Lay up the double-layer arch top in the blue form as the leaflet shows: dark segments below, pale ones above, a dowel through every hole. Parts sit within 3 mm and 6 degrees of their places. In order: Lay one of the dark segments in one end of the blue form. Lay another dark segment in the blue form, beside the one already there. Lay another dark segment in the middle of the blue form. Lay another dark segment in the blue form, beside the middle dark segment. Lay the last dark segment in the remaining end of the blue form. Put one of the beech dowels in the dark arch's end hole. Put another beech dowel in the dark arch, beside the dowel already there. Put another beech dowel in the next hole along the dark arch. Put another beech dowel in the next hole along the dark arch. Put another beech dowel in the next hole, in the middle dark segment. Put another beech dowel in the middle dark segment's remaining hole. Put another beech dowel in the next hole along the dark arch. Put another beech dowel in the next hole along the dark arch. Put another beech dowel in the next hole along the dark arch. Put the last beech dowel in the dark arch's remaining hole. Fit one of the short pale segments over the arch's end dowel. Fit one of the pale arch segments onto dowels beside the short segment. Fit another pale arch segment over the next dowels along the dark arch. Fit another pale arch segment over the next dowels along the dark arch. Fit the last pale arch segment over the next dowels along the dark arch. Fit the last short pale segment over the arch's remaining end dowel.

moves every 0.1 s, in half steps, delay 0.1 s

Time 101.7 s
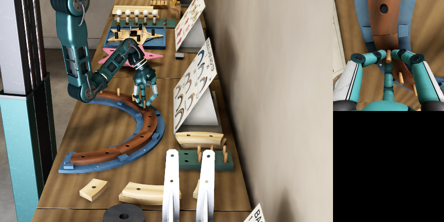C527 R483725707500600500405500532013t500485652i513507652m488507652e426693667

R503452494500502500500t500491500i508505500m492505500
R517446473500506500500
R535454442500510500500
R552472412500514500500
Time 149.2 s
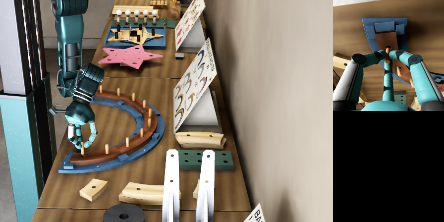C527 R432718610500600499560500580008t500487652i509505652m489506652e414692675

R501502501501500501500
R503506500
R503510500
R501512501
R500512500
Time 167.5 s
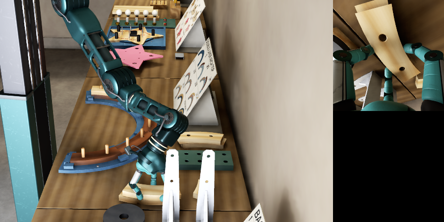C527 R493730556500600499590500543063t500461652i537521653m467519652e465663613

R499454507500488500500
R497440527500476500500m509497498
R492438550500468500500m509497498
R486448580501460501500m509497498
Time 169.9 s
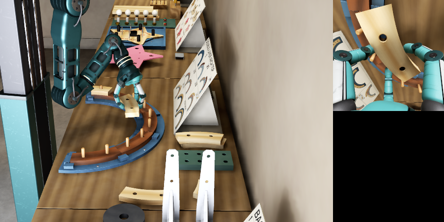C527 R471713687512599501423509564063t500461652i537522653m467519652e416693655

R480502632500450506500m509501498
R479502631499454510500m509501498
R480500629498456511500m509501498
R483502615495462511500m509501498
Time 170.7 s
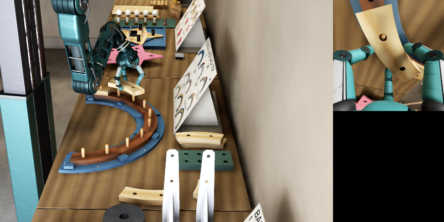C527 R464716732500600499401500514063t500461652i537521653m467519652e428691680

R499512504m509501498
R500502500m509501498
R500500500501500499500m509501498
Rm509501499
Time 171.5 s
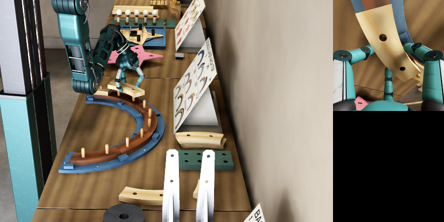C527 R464718733500600500401500512063t500461652i537521653m467519652e427691680

R501510501m509501498
R500512500m509501499
R500510500m509501499
R500510500m509501499
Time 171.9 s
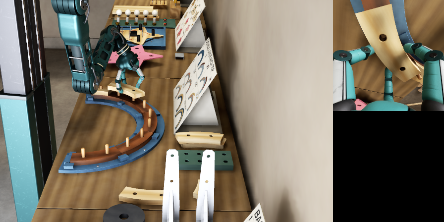C527 R464721733500600499401500512063t500461652i537521652m467519652e427691679

R501512499m509501498
R501512499m509501498
R500512500m509501498
R500510500m509501498
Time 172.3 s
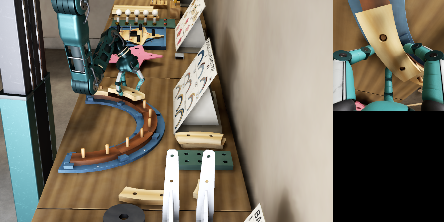C527 R464723733500600499401500512063t500461652i537521652m467519652e427691678

R499510499m509501499
R499512499m509501499
R499512501m509501499
R499512501m509501498
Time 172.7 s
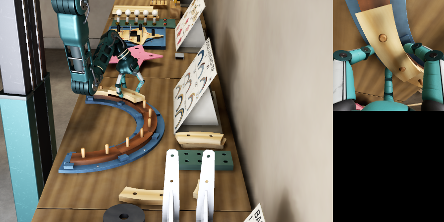C527 R464725733500600499401500512063t500461652i537521652m467519652e427692677

R500510500m509501498
R500510500m509501498
Rm509501498
Rm509501499
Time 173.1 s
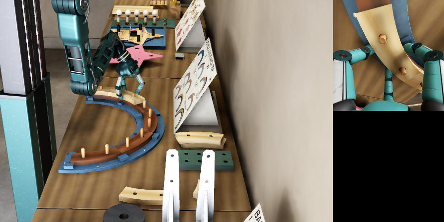C527 R464727733500600499401500512063t500462652i537522652m467519651e426692677

Rm508501499
Rm508501499
Rt500502500i493496499m504501500
R500504500t500499500i499500500m501500500
Ri501500500m499500500
Rt500498500i501501500m498501500
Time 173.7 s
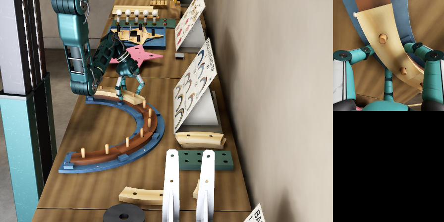C527 R464728733500600499401500512066t500460652i539523652m466519652e426692677

R500498497t500498500i501501500m498501500
R500494497t500497500i502501500m497502500
R500480500t500490500i507504500m491505500
R500460500t500486500i510506500m488507500
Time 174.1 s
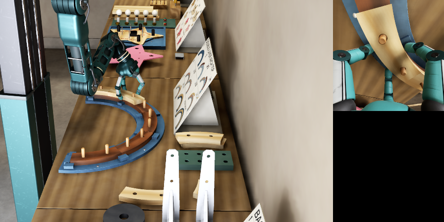C527 R464726733500600499401500512073t500457652i541524652m463521652e427692677

R503448500505512494500i507504500m489506501
R508446494514534485500
R518450481526554475500
R531456464537564466500
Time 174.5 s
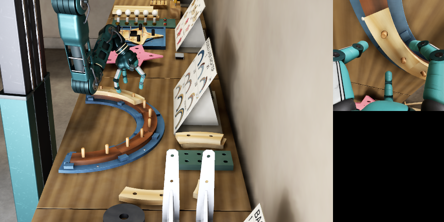C527 R467714731514598511408509538094t500445652i548528652m453527653e426692678

R542468449544568462500
R547480438547570465500
R547490432551570471500
R546496431556570478500
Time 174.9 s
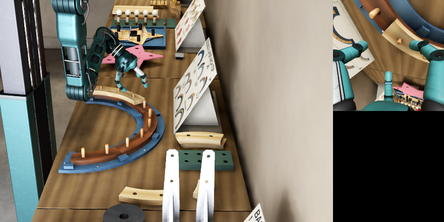C527 R477710719546584528441505580094t500445652i548528652m452527653e422693664

R542500435560568485500
R535502439565564495500
R528502447568562503500
R524502454568562509500t500500501
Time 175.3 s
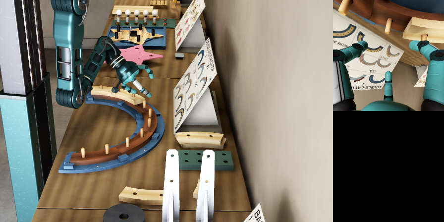C527 R484710708562569538477470593094t500445652i548528652m452527653e415692650

R521500460564564516500
R520500464563564523500
R519500468565562528500
R515500470565560528500
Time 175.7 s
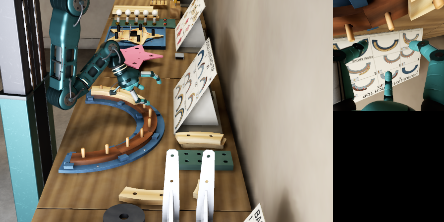C527 R488710700570561538522431569094t500445653i548528652m452527653e409692650

R515500470566558529500
R513500471566556529500
R515500473566556532500
R515500473563556538500
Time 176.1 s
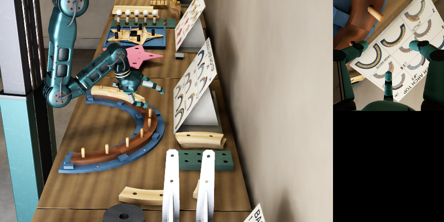C527 R491710694573558536557419515094t500445653i548528652m452527653e404691655

R516500471562556536500
R516500468562558533500
R517500467560560532500
R519498463559560533500
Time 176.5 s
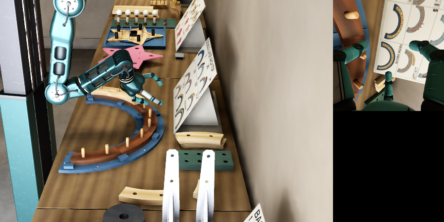C527 R495710687572561532568443455094t500445653i548528652m452527653e405692662

R523498455554562539500
R528498450550560546500
R533498441546562551500
R540498428540564554500
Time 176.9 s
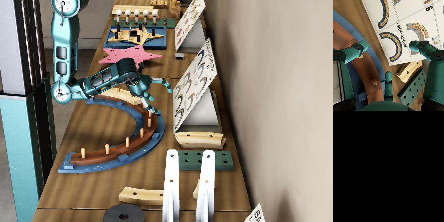C527 R500709677564572526550486414094t500445653i548528652m452527653e414693664

R547498418532564557500
R552498409525566559500
R559498402518568560500
R567498396509568563500
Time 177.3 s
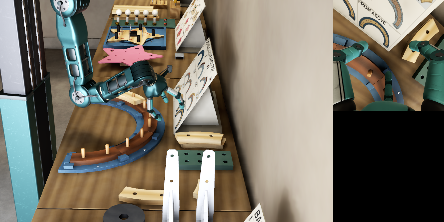C527 R511710655536592515497517402094t500445653i548528652m452527653e435692655

R580498403505566565500
R593498415501566564500
R596504450500568552500
R590512497501576531500
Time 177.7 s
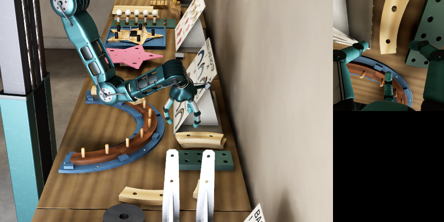C527 R529710640500600510446508416094t500445653i548528652m452527653e462681644

R572526534500578511500
R550538546500570503500
R527546539499554501500
R512546522499536501500
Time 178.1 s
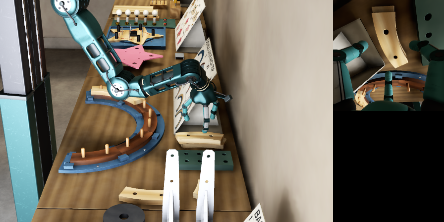C527 R538716647500599510416505446094t500445653i548528652m452527653e464681649

R505536510500522500500
R500518503
hold
hold
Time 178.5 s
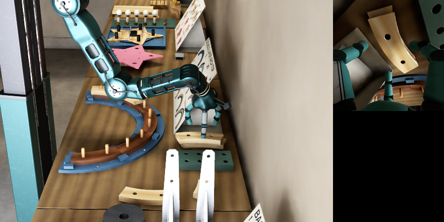C527 R539721648500599511411505454094t500445653i548528652m452527653e462682651

hold
hold
R490518499t500502500i498499500m502499500
R482532499499498499500t500508500i493496500m507496500
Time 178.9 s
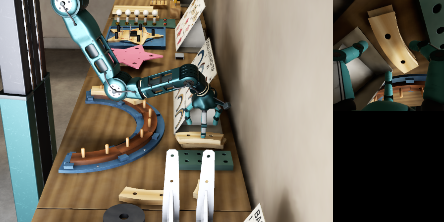C527 R538724648500599510411505454092t500446653i547527652m453527653e461683651

R483536501t500511500i490494500m510494500
R494528500t500512500i490494500m510494500
R499520501t500511500i490494500m510494500
R501514501t500504499i496498499m504498499
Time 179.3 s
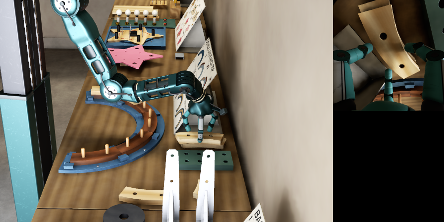C527 R536729649501600510412506453067t500459653i538522653m464521653e458685652

R501508501t500505498i492495498m507496498
Rt500507498i488493497m510495497
hold
hold
hold
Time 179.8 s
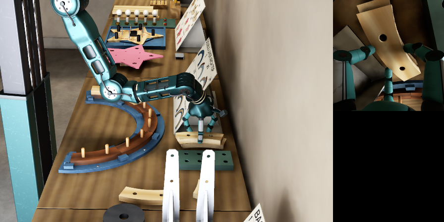C527 R536729649501600510412505453064t500461652i537522652m466519652e457685652

R499478499500496500500m507496499
R498450496500492500500i489493498
R498420482500484497500m507497499
R493406463500474497500i488492497m507497498
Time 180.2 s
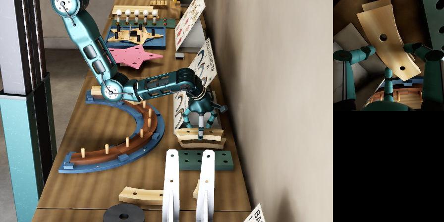C527 R536718646502600509416506446064t500462652i538522652m467519652e459683650

R485410431498464496500
R478422403497456494500i487492497m507498498
R472446383497448494500i488492497m507498498
R468468374497446492500m507498499
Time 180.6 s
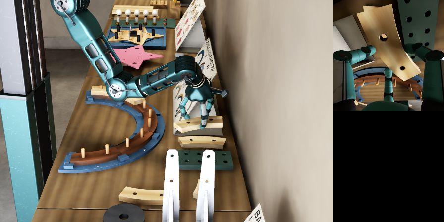C527 R532705630503600508434508425063t500462652i538522652m467519652e465677639

R460484373491456475500m507498499
R452494376483470457500i488492497m507499499
R434500392469478446500i488492497m507499498
R421502421456478442500i488492497m508499498
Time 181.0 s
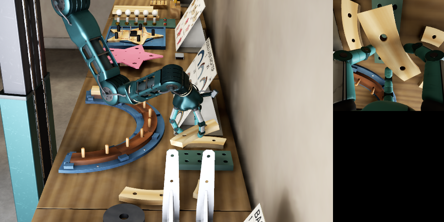C527 R520703602533594495460510409063t500462652i538522652m467519652e455679630

R421502500452470446500i488492497m508499498
R433504574450458451500i488492497m507499499
R449504616445448457500i488492497m507500499
R461504620438442464500i488492497m507500499
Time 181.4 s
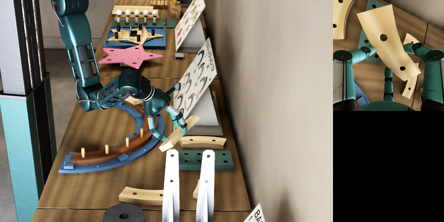C527 R508703616567571480489482402063t500462652i538522652m467519652e432692649

R471502604431440474500t500504499i488492497m508500499
R476502584429440483500i488492497m508500499
R482502568426440494500i488492497m507500499
R486502558425440501500i488492497m507500499
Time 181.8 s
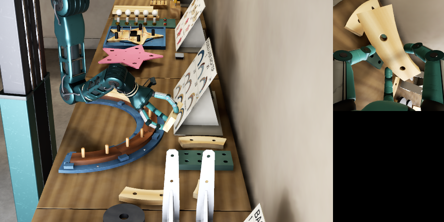C527 R504703631581554479519441422064t500462652i538522652m467519652e416693666

R490500551425440510500i487492497m507500499
R490500546424442517500i488492497m507500499
R491498541423446518500i488492497m507501499
R490500537423450515500i488492497m507501499
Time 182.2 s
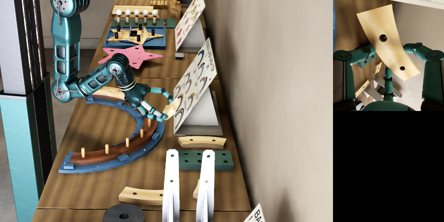C527 R502703641584552485549416477064t500462652i538522652m467519652e410692666

R491500536421450520500i487492497m507501499
R491500536421450522500i488492497m507501499
R493496537421450520500i488492497m507501499
R491500538421448517500i488492497m507501499
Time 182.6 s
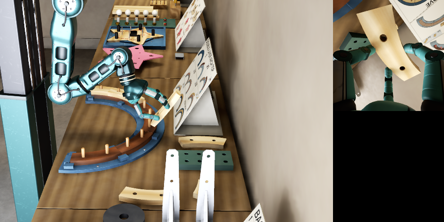C527 R500703649582556485556429543064t500462652i538522652m467519652e407692660

R491498541423446518500i488492497m507502499
R490498546427446522500t501503499i488492497m507502499
R489498556430444528500i488492497m508502499
R487498567433442533500i488492497m508502499
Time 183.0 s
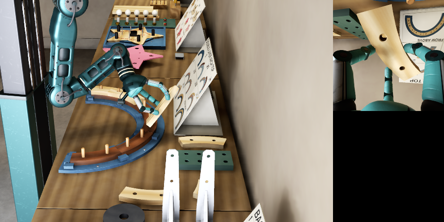C527 R498703659578561486537473589064t500461652i538522652m467519652e408692654

R483498580439438536500i488491497m507502499
R480498591446432540500i488491497m507502499
R478504600459428544500i488491497m507502499
R478508603469426551500i488491497m507502499
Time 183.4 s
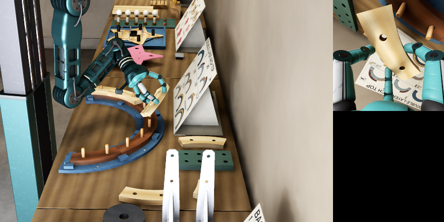C527 R493704680560580495485517597064t500461652i538522652m467519652e417693657

R479520595481428556500i488491497m507502499
R484532584485430560500i488491497m507502499
R491540560488442557500i488491497m507502499
R496542537487454549500i488491497m507502499
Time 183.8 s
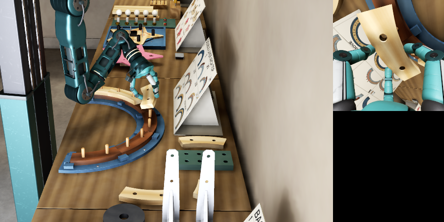C527 R490711696523597504438511578064t500461652i538522652m467519652e426693667

R498542517490468534500i488491497m507502499
R499536507495478520500i488491497m507502499
R499520501497488509500i488491497m507502499
Ri488491497m507502499
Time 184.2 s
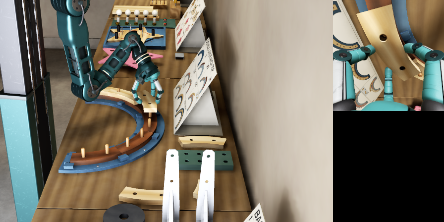C527 R489717697509600502427505568064t500461652i538522652m467519652e429693669

Ri488491497m507502499
R500500500501500499500i488491497m507502499
Ri488491497m507502499
Ri488491497m507502499
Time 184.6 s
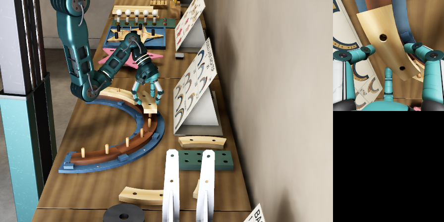C527 R489717697510600502427505568064t500461652i538522652m467519652e428693668

Ri488491497m507502499
R501504501i488491497m507502499
R501508501500500503500i488491497m507502499
R501510501i488491497m507502499
R503510500500500503500i488491497m507502499
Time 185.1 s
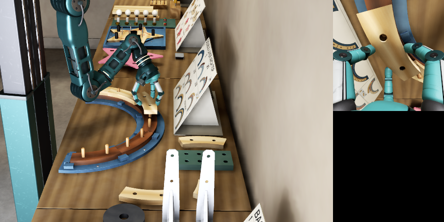C527 R489719698508600502427504568064t500461652i538522652m467519652e429693668

R501512499i488490497m507502499
R500512500i488490497m507502499
R499512499i488490497m507502499
R500512500i488491497m507502499
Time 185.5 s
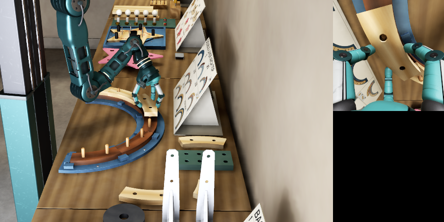C527 R489721698508600503426504568064t500461652i538522652m467519652e428693668

R500512500i488491497m507502499
R500510500i488491497m507502499
R500510500i488490497m507502499
R499512501i488490497m507502499
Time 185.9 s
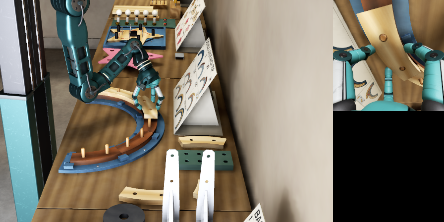C527 R489724698508600503426504568064t500461652i538522652m467519652e427693667

R499512501i488490497m507502499
R500512500i489490497m507502499
R500510500i489490497m507502499
Ri488490497m507502499
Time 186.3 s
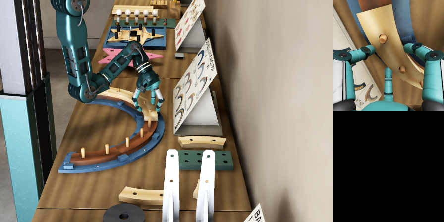C527 R489726698508600502427504568064t500461652i538522652m467519652e426693666

Ri488490497m507502499
Ri489490497m507502499
Ri489491497m507502499
R500502500t500503500i492493498m505501499
Rt500501500i498498500m501500500
Rt500499500i501500500m499500500
Rt500498500i501501500m499501500
Rt500498500i501501500m498501500
R500496500t500497500i502501500m497501500
R500488500t500493500i505503500m492504500
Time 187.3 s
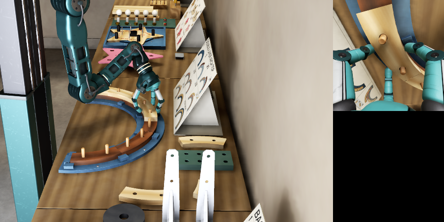C527 R489727698508600503426504568068t500459652i540523652m465520652e426693666

R500468500t500487500i510506500m488507500
R500454492500502500500t500484500i512507500m486508500
R502454463500508500500i508505500
R500466426501516501500i503502500
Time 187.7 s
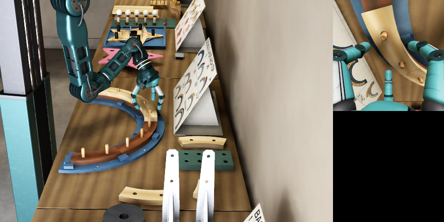C527 R489719695508600503428504569098t500443652i551529652m452528652e428693667

R501482394500520503500
R502492378500522503500
R502498373500524503500
R500500371500524503500
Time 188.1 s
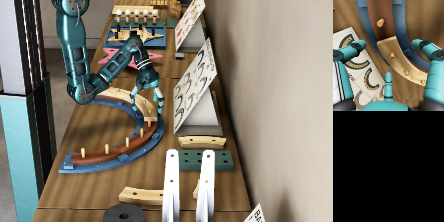C527 R489716672506600503439501580101t500441652i551530652m450529652e423693662

R501502370499524501500t500500501
R503502371497524503500
R503500371497524503500
R503500371499524501500
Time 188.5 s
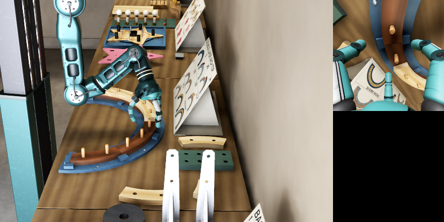C527 R489716648505600503452500588101t500441653i551530652m450529652e423693662

R501500370499524501500
R501500370497524503500
R501500370497524503500
R503500371497524503500
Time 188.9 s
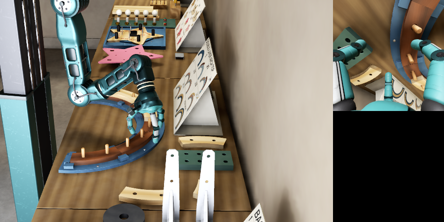C527 R489716622503600502467499595101t500441653i551530652m450529652e431693657

R504500370497524503500
R504500370496524502500
R503500371496524502500
R502500373497524503500
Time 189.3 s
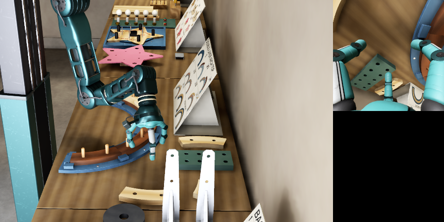C527 R490716595502600501484499599101t500441653i551530652m450529652e441689646

R504504375499524501500
R503514382499522501500
R504528405496520502500
R502540431496516502500
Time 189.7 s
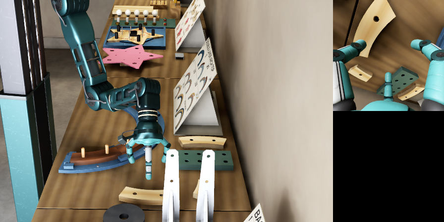C527 R489718570500600501500499600101t500441653i551530652m450529652e448683632

R503544462497512500500
R502538483
R503524497
hold
